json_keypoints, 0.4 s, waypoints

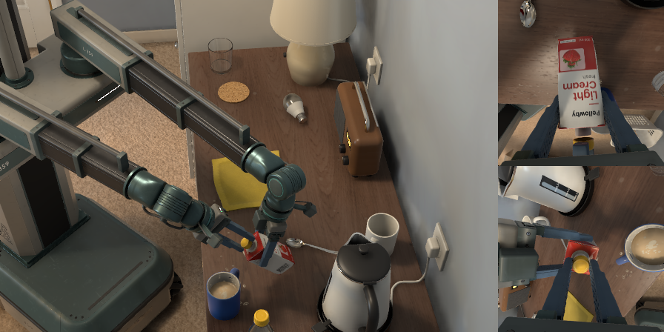R 752 4 940, 38 52 -77, -32 -70 -64, 26. L 775 36 891, -15 -18 -97, 81 -59 -1, 54. Camera 1425 -798 2302, -44 53 -73, 77 63 0
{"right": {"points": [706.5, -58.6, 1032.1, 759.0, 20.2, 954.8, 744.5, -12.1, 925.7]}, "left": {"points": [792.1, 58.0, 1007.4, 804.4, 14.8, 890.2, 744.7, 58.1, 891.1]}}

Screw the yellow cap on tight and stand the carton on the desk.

{"right": {"points": [707.3, -58.8, 1031.8, 755.9, 11.5, 947.0, 749.6, -2.5, 934.1]}, "left": {"points": [790.9, 58.1, 1008.0, 801.7, 14.6, 891.1, 743.8, 56.7, 892.0]}}
